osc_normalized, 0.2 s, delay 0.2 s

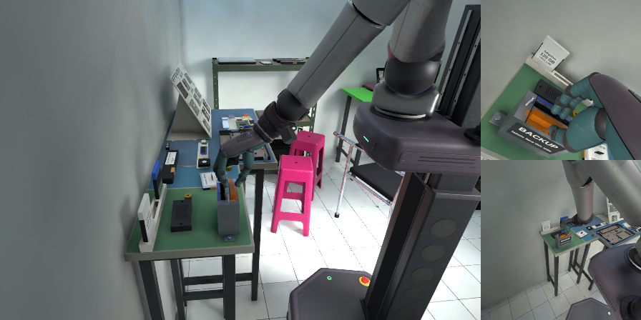R 472 140 125, 14 4 -99, 97 20 15, 14, tips 15 32 124, 23 61 125, 7 62 125, -10 42 58, -22 41 52. Base. Camera 390 733 502, 9 -88 -47, -99 -11 1

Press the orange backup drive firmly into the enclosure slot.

[0.043, 0.010, -0.013, 0.000, 0.000, 0.000, 0.67, 0.000, 0.000, 0.000, 0.000, 0.000, 0.000, 0.000, 0.000, 0.000, 0.000, 0.000, 0.000, 0.000, -0.001, 0.007, 0.000, 0.000, 0.000]
